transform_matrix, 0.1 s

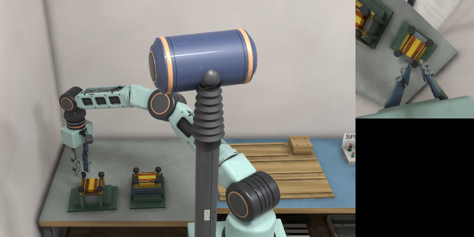R 463 510 109, -1 0 -100, -77 64 1, 29. Base. Camera -963 244 1170, 85 -4 -52, -6 -100 -1
matrix: -0.640 -0.769 -0.010 0.463 -0.769 0.640 -0.002 0.510 0.008 0.006 -1.000 0.109; gripper: 0.029
base: 0.000 0.000 0.000

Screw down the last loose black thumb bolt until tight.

matrix: -0.639 -0.769 -0.010 0.463 -0.769 0.640 -0.003 0.510 0.009 0.006 -1.000 0.101; gripper: 0.012
